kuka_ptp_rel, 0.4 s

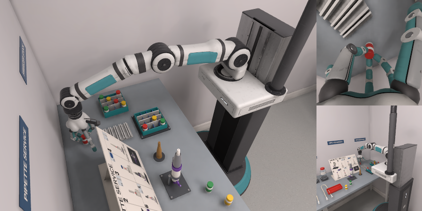R joints 5 76 36 0 68 -5, 803 -66 60, 0 0 -100, 100 0 0, 20, tips 0 -18 146, 107 -35 134, 11 15 146, -11 15 146, -108 -35 133. Torso joints 712. Base. Camera 730 696 947, -27 -65 -71, -92 39 0

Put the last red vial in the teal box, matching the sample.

PTP_REL {A1 -0.08, A2 -3.40, A3 4.73, A4 -0.36, A5 -2.24, A6 0.22}
GRIP(5.5)
SET_index({index_x -5.8, index_y 2.4, index_z 4.6})
SET_little({little_x 7.4, little_y 2.4, little_z 5.1})
